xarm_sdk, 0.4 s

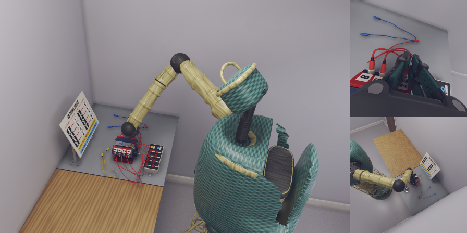R 704 -402 137, 15 -69 -71, -98 -20 0, 9. Base. Camera 56 934 1534, 21 -73 -65, -94 -34 8
arm.set_servo_cartesian([704.5, -402.3, 136.8, -179.6, -44.5, -78.6])
arm.set_gripper_position(71)
base.move(0.0, 0.0, 0.0)

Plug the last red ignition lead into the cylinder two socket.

arm.set_servo_cartesian([702.4, -394.7, 129.5, -179.5, -44.4, -78.7])
arm.set_gripper_position(0)
